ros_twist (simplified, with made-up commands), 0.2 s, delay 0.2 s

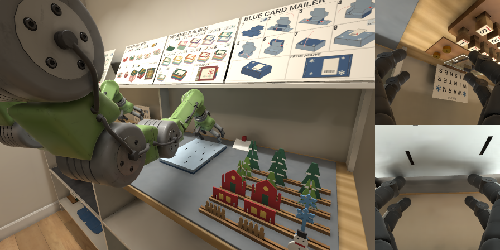R 748 -21 48, 59 0 -81, 0 100 0, 85, tips 17 -52 146, 18 49 146, -18 50 147, -18 -50 147. L 609 424 115, 59 25 -77, -52 84 -12, 85, tips 18 50 147, 18 -51 146, -18 -51 146, -18 51 146. Base. Camera 35 -446 348, 75 61 -27, 62 -78 -5

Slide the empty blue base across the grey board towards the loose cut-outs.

right_twist: {linear: {x: -0.115, y: 0.000, z: -0.002}, angular: {x: 0.03, y: 0.30, z: -0.03}}
right_gripper: {position: 0.086}
right_thumb: {thumb_x: 0.000, thumb_y: 0.000, thumb_z: 0.000}
right_index: {index_x: 0.000, index_y: 0.001, index_z: 0.005}
right_middle: {middle_x: 0.000, middle_y: 0.000, middle_z: 0.000}
right_ring: {ring_x: 0.000, ring_y: 0.000, ring_z: 0.000}
left_twist: {linear: {x: 0.000, y: 0.000, z: 0.000}, angular: {x: 0.00, y: 0.00, z: 0.00}}
left_gripper: {position: 0.085}
left_thumb: {thumb_x: 0.000, thumb_y: 0.000, thumb_z: 0.000}
left_index: {index_x: 0.000, index_y: 0.000, index_z: 0.000}
left_middle: {middle_x: 0.000, middle_y: 0.000, middle_z: 0.000}
left_ring: {ring_x: 0.000, ring_y: 0.000, ring_z: 0.000}
cmd_vel: {linear: {x: 0.000, y: 0.000}, angular: {z: 0.00}}
